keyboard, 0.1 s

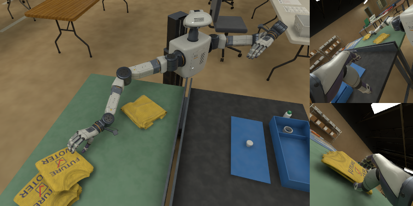R -401 913 552, -51 59 -63, -37 -81 -46, 62, tips 15 9 125, 21 85 125, 4 86 125, -12 86 121, -28 88 109. L 615 700 1101, -30 92 -24, 73 39 56, 96, tips 15 12 123, 21 -104 125, 4 -107 126, -12 -107 122, -28 -105 102. Camera 1769, 0 71 70, 100 0 0

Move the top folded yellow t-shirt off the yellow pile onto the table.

R> f2
